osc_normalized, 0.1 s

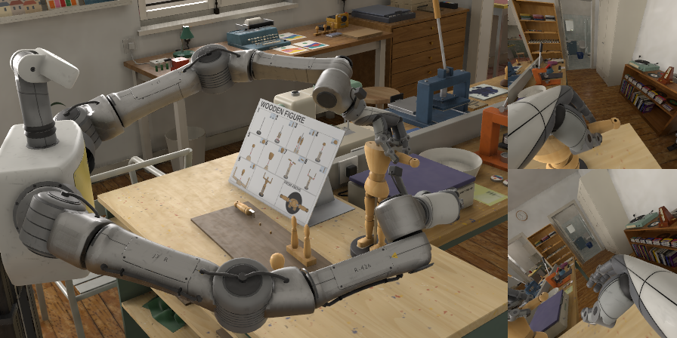R 872 -155 281, 14 91 -39, 99 -15 0, 39, tips 14 23 134, 26 78 136, 7 78 135, -11 43 71. L 873 32 307, 25 -51 -82, -89 -45 1, 8, tips 16 -33 134, 17 -66 135, 7 -49 68, -11 -47 60. Base. Camera 328 -1374 939, 12 91 -40, 99 -15 -5

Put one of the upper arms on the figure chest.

[0.000, 0.000, 0.000, 0.000, 0.000, 0.000, 0.26, 0.000, 0.000, 0.000, 0.000, 0.000, 0.000, 0.000, 0.000, 0.000, 0.000, 0.000, 0.000, 0.000, 0.001, 0.003, 0.003, -0.003, 0.000, 1.00, 0.000, 0.000, 0.000, 0.000, 0.000, 0.000, 0.000, 0.000, 0.000, 0.000, 0.000, 0.000, 0.000, 0.000, 0.000]
